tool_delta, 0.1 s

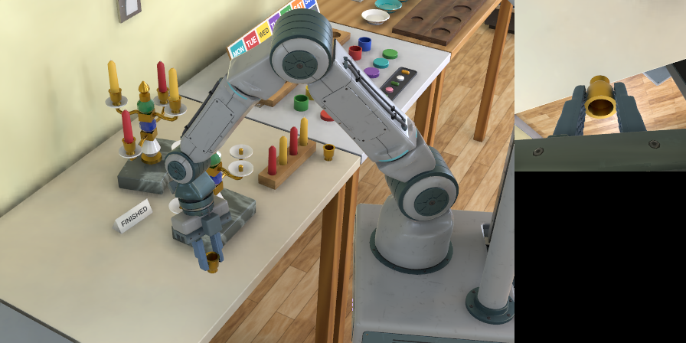R -100 1066 1121, 17 97 -19, 75 0 66, 28. Base. Camera 1153, 0 60 80, 100 1 0

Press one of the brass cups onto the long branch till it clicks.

R509503457505500519489 B500500500
